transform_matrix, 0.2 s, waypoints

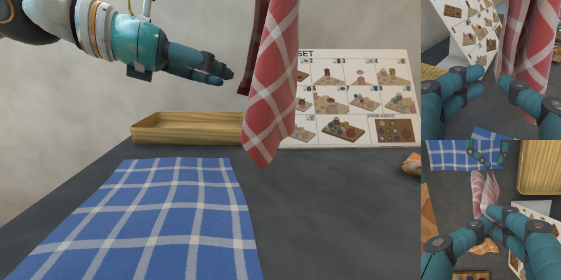R 445 -79 1208, 0 0 -100, 100 5 0, 0, tips 0 -4 145, 12 3 148, -12 2 146. L 451 -16 987, 31 -91 -27, -95 -32 -1, 14, tips 0 16 145, 12 -15 147, -12 -15 147. Base. Head 0 23. Camera 192 0 975, 92 0 -39, 0 -100 0
right matrix: -0.048 0.999 -0.001 0.445 0.999 0.048 0.001 -0.079 0.001 -0.001 -1.000 1.208; gripper: 0.000; thumb: 0.000 -0.004 0.145; index: 0.012 0.003 0.148; middle: -0.012 0.002 0.146
left matrix: 0.079 -0.948 0.308 0.451 -0.255 -0.318 -0.913 -0.016 0.964 -0.007 -0.266 0.987; gripper: 0.014; thumb: 0.000 0.016 0.145; index: 0.012 -0.015 0.147; middle: -0.012 -0.015 0.147
base: 0.000 0.000 0.000
head: 0.000 0.399

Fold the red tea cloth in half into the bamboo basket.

right matrix: -0.013 1.000 -0.001 0.445 1.000 0.013 0.001 -0.079 0.001 -0.001 -1.000 1.208; thumb: 0.000 0.006 0.140; index: 0.012 -0.009 0.142; middle: -0.012 -0.005 0.143
left matrix: 0.079 -0.948 0.309 0.453 -0.255 -0.319 -0.913 -0.020 0.964 -0.007 -0.267 0.986; thumb: 0.000 0.016 0.146
head: 0.000 0.400
